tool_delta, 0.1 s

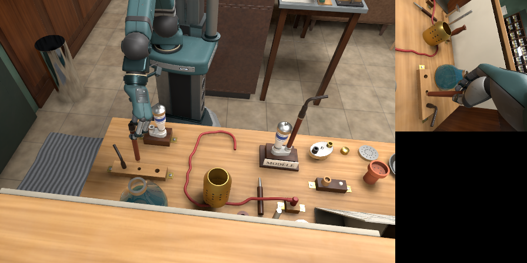R -179 645 534, -39 90 -19, 45 0 -89, 8, tips 15 35 125, 21 57 124, 4 58 125. Base. Camera 832, 0 77 64, 100 -1 0

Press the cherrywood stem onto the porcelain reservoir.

R516471479501501500492t500507499i500497499m500497499 B500500500
